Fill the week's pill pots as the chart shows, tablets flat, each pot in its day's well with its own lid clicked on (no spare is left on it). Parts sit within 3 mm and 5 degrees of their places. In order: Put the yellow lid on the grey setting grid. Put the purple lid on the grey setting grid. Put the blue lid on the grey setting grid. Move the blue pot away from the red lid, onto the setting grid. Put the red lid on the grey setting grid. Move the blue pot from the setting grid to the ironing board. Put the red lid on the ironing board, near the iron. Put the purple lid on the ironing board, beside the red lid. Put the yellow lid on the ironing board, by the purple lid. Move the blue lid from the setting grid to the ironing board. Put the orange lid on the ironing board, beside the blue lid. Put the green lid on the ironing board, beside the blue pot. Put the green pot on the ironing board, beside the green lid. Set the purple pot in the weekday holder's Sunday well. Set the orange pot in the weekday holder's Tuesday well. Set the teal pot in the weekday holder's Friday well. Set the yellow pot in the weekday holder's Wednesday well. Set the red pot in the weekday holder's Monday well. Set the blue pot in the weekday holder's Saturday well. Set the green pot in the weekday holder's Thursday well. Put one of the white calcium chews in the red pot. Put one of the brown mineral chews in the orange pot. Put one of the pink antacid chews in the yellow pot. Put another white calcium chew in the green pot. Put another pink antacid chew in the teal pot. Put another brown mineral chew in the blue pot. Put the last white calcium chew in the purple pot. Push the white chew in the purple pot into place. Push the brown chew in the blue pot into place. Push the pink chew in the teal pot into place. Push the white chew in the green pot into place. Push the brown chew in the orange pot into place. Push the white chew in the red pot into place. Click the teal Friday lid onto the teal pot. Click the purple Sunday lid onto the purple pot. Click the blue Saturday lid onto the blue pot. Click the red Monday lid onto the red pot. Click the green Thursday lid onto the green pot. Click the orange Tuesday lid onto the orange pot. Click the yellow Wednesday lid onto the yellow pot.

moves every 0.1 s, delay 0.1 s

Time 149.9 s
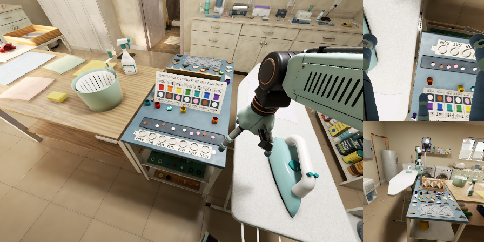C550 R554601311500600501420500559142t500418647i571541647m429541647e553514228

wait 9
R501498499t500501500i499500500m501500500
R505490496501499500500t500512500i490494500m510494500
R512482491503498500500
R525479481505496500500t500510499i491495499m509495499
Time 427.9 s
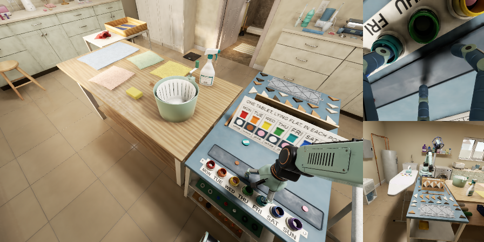C550 R587660291500600500516500599093t500446647i547527647m452528647e569526245

R500501499t500499500
R501501498
R501501498
R501501498
hold
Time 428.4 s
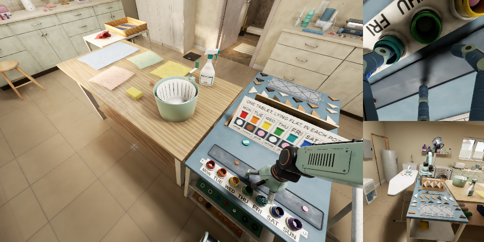C550 R587660290500600500516500599094t500445646i547527647m452528647e569526245

hold
hold
R500490500
R500480500
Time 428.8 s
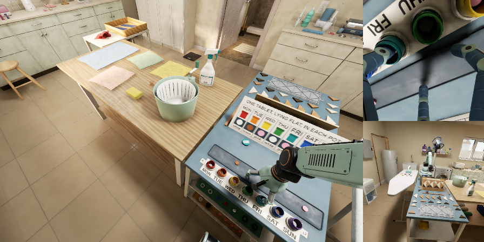C550 R587658290500600500516500599094t500445646i547527647m452528647e568525244

R498478502
R493481505
R482487514
R473494522
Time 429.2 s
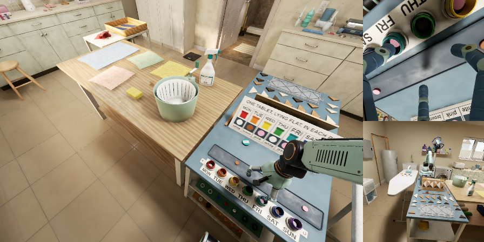C550 R583650293500600500516500599094t500445646i547527647m452528647e565521240

R475503520
R482509515
R492514507
R497517503
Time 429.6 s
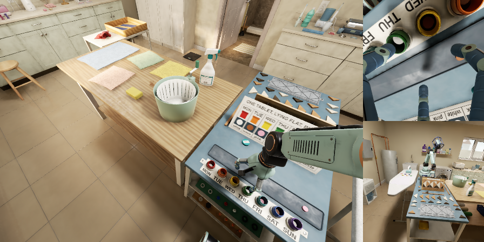C550 R575653300500600500516500599094t500445646i547527647m452528647e563524246

R500516500
R500513500
R500509500
R500506500
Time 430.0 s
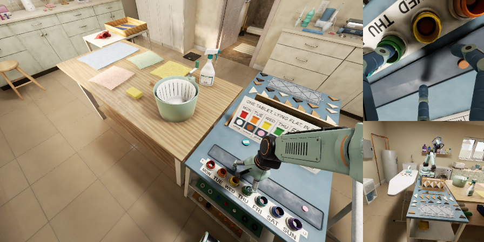C550 R575659300500600500516500599094t500445646i547527647m452528647e564527249

hold
R500501500
hold
R501501501
R502501502t500501500
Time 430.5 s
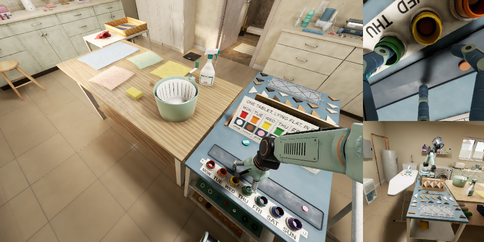C550 R575660300500600500516500599094t500444646i547527647m452528647e564527250

hold
hold
hold
R500490500t500501501
R500480501
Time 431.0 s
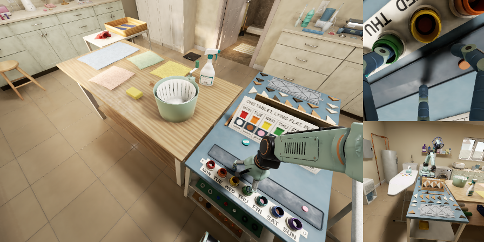C550 R575659300500600500516500599093t500445646i547527647m452528647e564527249

R497477503
R491481506
R479486516
R467492526t500499499
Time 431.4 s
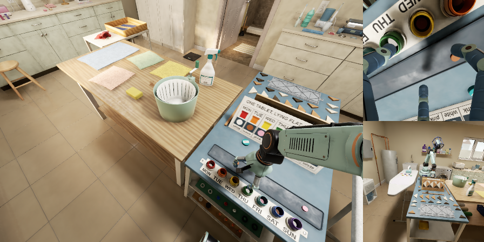C550 R573650303500600500516500599093t500446647i547527647m452528647e561524246

R459498531
R457503532
R467507524500500500500
R479510516
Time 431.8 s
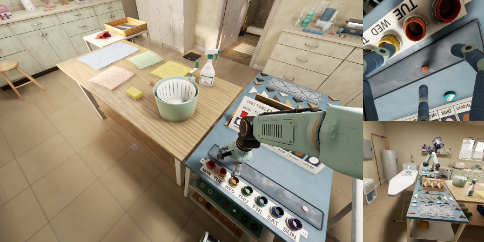C550 R555650316500600500516500599094t500445646i547527647m452528647e554528254

R490514508
R498517502
R500516500
R500513500
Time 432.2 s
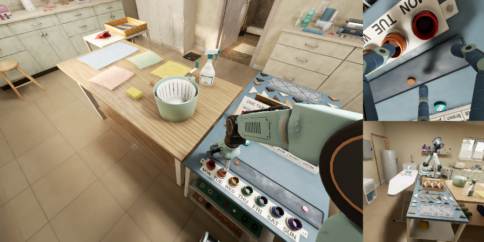C550 R551656319500600500516500599094t500445646i547527647m452528647e553532259

R500510500
R501506500
R501503500
hold
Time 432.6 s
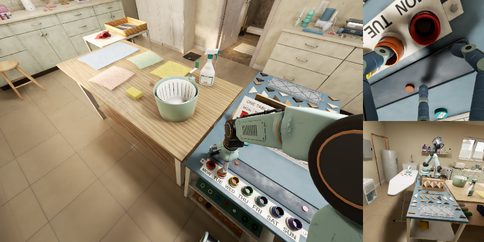C550 R551660319500600500516500599094t500444646i547527647m452528647e554534260

Rt500501501
R501501501
R502501502
hold
R501502501
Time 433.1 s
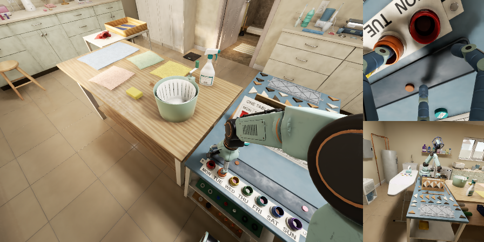C550 R552660319500600500516501599094t500444647i547527647m452528647e554534261

Rt500502500
hold
hold
R501491500t500502500
R500481501
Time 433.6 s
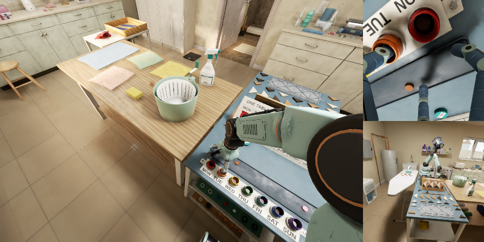C550 R552659319500600499516501599093t500445647i547527647m452528647e554533260

R497478502t500500499
R493480505t500499500
R483487512
R473494519
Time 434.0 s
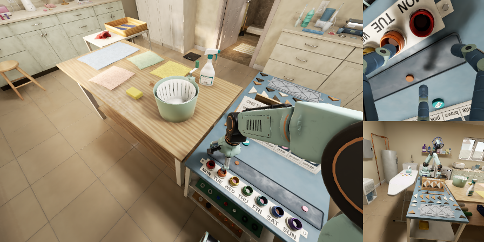C550 R550650321500600500516500599093t500445646i547527647m452528647e552530257

R474503518
R482509513
R491514507
R497516502
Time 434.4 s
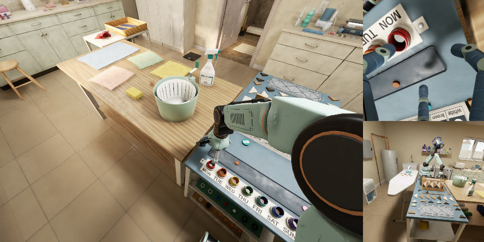C550 R540652328500600500516500599093t500445647i547527647m452528647e548535262

R500515500
R500513500
R500510500
R500507500
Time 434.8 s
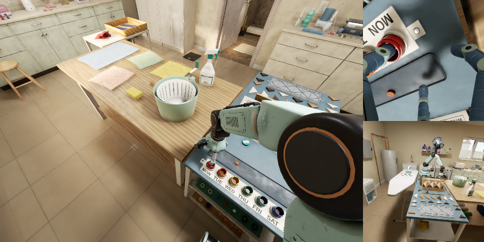C550 R540659328500600500516500599093t500445647i547527647m452528647e548538265

hold
hold
R501501500
R502501501
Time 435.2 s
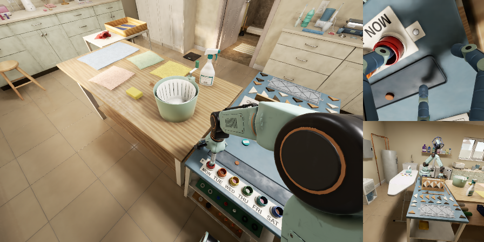C550 R540660328500600500516500599094t500445647i547527647m452528647e548538265

R502501501
R502501501
hold
hold
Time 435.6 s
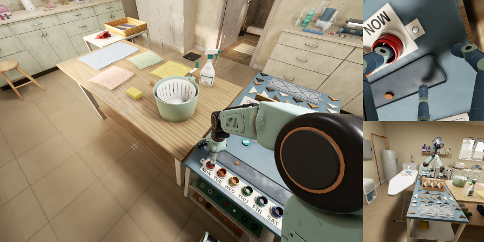C550 R540660329500600500516500599094t500445647i547527647m452528647e548538266

Rt500501500
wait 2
R500490500
R501479500t500506500i495497500m505497500
R505477502500501500500t500512499i490494498m510494499
R511481504500503500500t500511498i490494497m510494498
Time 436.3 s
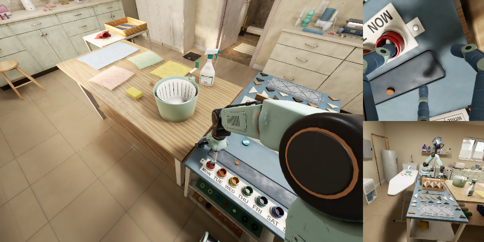C550 R541654329500600500516500599087t500449647i545526647m455526647e549535263

R519488508500506500500t500511493i489494492m510494493
R525493512500508500500t500511490i489494488m512493487
R528497512500508500500t500509490i496498494m505497493
R528499513500508500500t500503496i497498494m503498494
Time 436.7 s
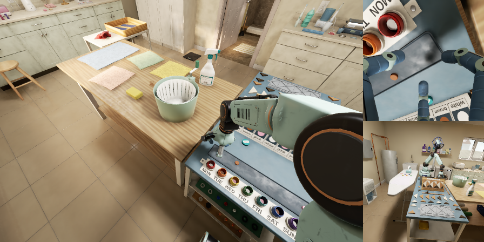C550 R550649333500600500526500597053t500465638i530517636m470517637e553536263

R528501513500509500500m502499497
R529502512500509499500t500499500m502499497
R529503512500509499500t500501498
R529503513500509500500t500502500i497499499m503499499
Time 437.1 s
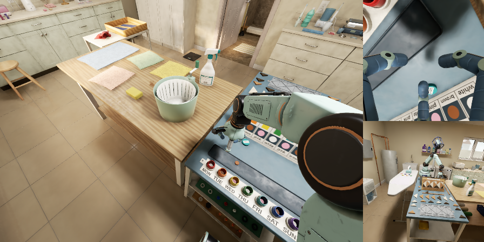C550 R563649338500600500538500592049t500466635i528516633m472516633e558541266

R528504512500508500500t500504500i494497498m506497498
R528505512501508499500t500501499i500500501m499500500
R528506512501509499500i502501501
R528507512500509500500
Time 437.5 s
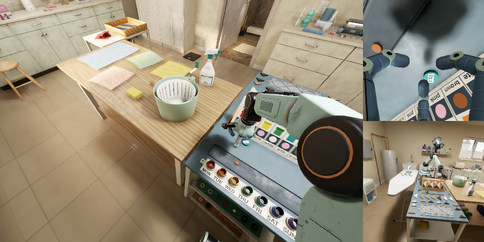C550 R575651343500600500550500587044t500469634i525515632m475515632e563547270

R527510512500508500500t500500499
R526512511500508500500t500500499
R521515509501507499500
R515517506501504499500
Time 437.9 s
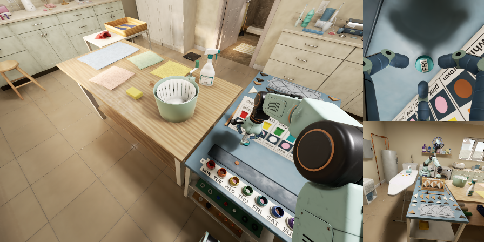C550 R587656348499600499561501579047t500468633i527516633m472516632e568556274

R508511503500502500500
R502503501500501500500
hold
hold
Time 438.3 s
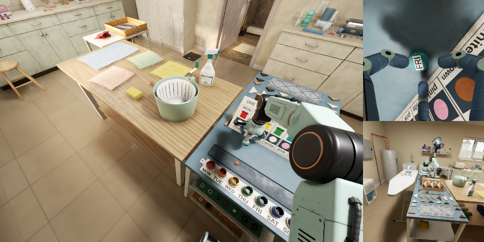C550 R590659350500600500563500578047t500468632i527516633m472516632e569558275

R500502496
R500503493
R500504492
R500506494
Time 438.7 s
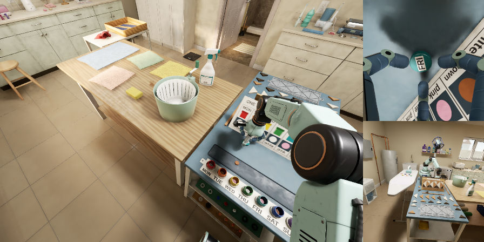C550 R590660348500600500563500578047t500468632i527516633m472516632e570557274

R500510496
R500511499
R500510500
R500509500t500505500i496497500m505497500
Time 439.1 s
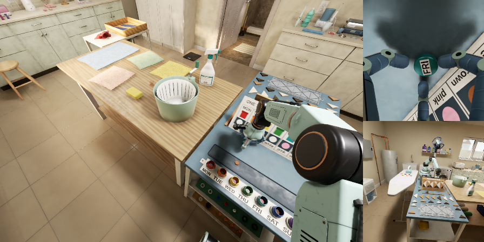C550 R590664346500600500563500578047t500468632i527516633m472516632e570558275

R500506500t500510500m509495500
R500504500i496497500m504498500
Ri495498500m504498500
Rt500501498i494497497m505498497
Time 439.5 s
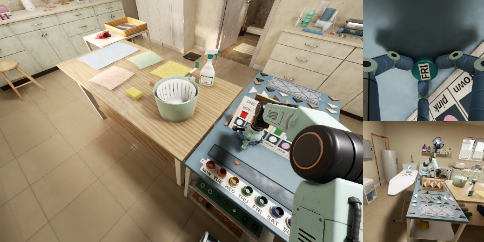C550 R590667347500600500563500578035t500477633i524513633m477513633e570559275

Rt500508495i485492491m515492491
Rt500515490i478488483m522488483
Rt500512493i481490488m518490488
Rm519490488
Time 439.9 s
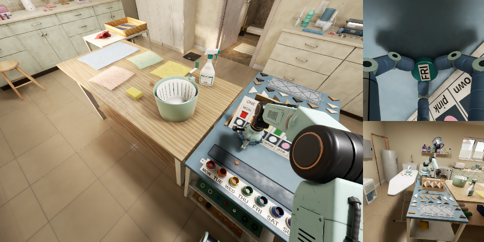C550 R590667347500600500563500578033t500477632i523512632m478512632e570559275

R500499500t500511494i483492490m517491490
R500490499
R499479496500498500500
R499473485500493500500m517491489
R499472473500488500500
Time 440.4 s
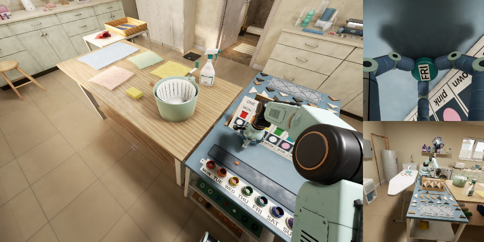C550 R590661345500600500561500579033t500477632i522512632m478512632e569552271

R499476462500483500500t500512493i482491489m518490488
R498480454500479500500t500513492i480490487m520489486
R498485451499478500500t500515491i478489485m522488484
R499488450499478501500t500516490i477488484m523487483
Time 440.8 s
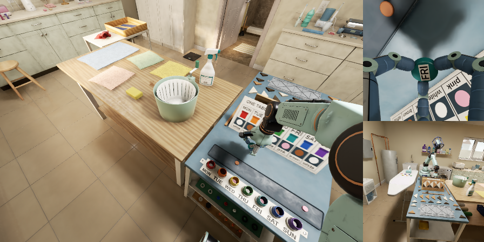C550 R589651327500600501537499593033t500477632i522512632m478512632e568536258

R499491450499477501500
R498494449499477500500i478488485
R497496450499478500500
R498497450499478500500
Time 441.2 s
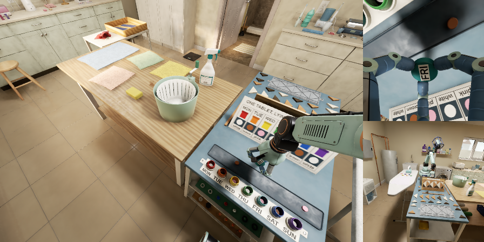C550 R588648305500600501503499600033t500477632i522512632m478512632e566524244

R498500451499478500500
R498503452499479500500
R499506464499484500500
R499508476499489500500
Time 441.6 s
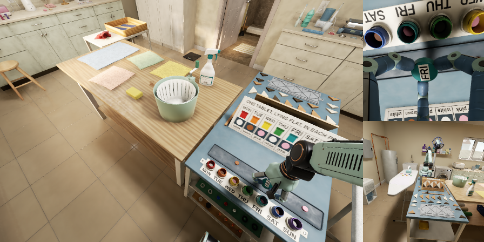C550 R587648284500600501471499596033t500477632i522512632m478512632e565518234

R499505488499494500500t500515490i478489486m523488484
hold
hold
hold
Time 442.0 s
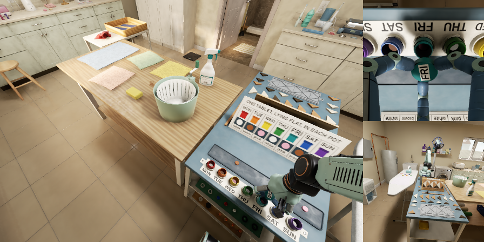C550 R587650279500600500464500593033t500477632i522512632m478512632e565518233

R497508495
R494515490
R494515492
R497512496
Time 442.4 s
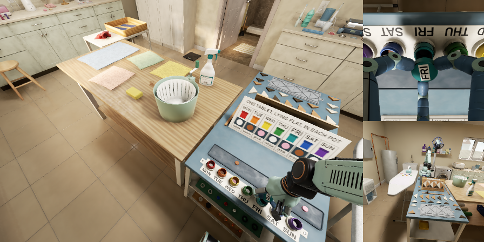C550 R585654277500600500464500593033t500477632i522512632m478512632e566519235

R499510499
R500508500
R500506500
R500505500
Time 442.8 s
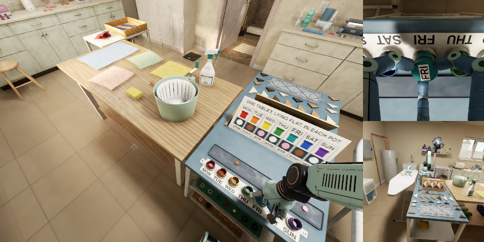C550 R585658276500600500464500593033t500477632i522512632m478512632e567521237

R500504500
R500504500
R500504500
hold
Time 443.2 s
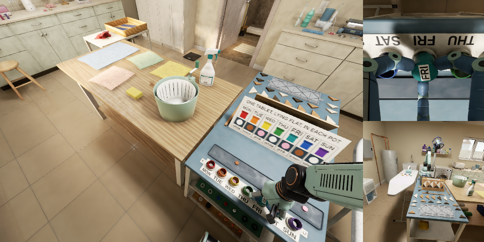C550 R585659276500600500464500593033t500477631i522513632m478512632e567521238

hold
R500502500t500508496i488494494m513493493
R500500500t500501500i499500500m501500500
Rt500498500i501501500m498501500
Rt500495500i503502500m497502500
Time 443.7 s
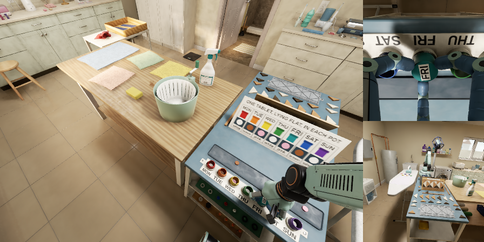C550 R585659276500600500464500593035t500476632i524513633m477513632e567521238

Rt500492501i505503502m495503501
Rt500493501i506503502m494504501
Ri503502500m497502501
Ri500500499
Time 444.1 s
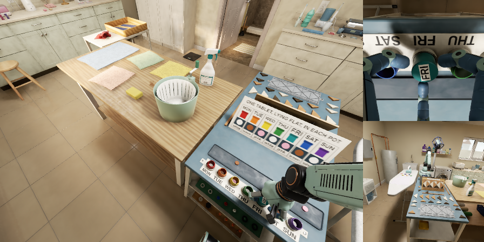C550 R585659276500600500464500593049t500468633i529516633m472516633e567521238

Ri499500499
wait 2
R500492499
R503484498t500500501i499499500m501500500
R515479493500502500500t500501500i499500500
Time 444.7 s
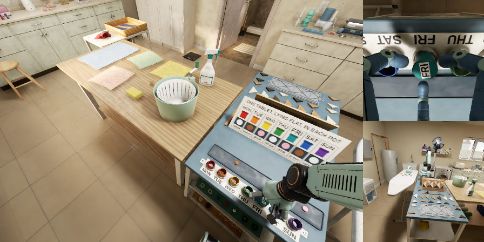C550 R585656276500600500464500593048t500468633i528516633m472516633e566519235

R528477487500505501500
R539478483500512500500
R544480481499518500500
R545483481499522500500t500499500
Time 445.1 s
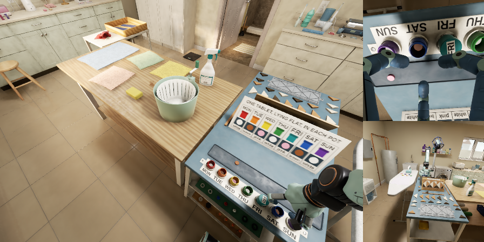C550 R601646269499600500480500598047t500469633i527516633m473516633e567516227

R546486482500525499500
R545488483499525499500
R545489483499526500500
R544491483499527500500
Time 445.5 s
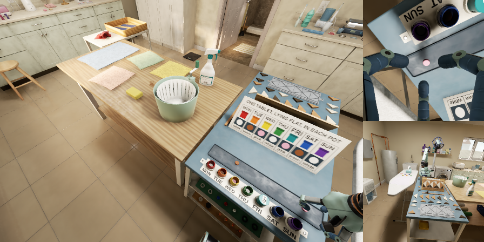C550 R621640261499600500519500598048t500468633i527516633m473516633e572517224

R543492483499527499500
R544492483499527499500
R544493482500528499500
R543493482500528499500
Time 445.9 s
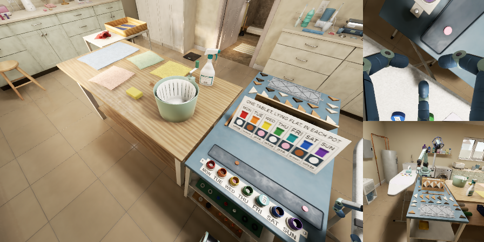C550 R640636253499600501557500582048t500468633i527516633m473516633e580520224

R543494482499527499500
R543495482499526499500
R543495482500526499500
R544495481500527500500
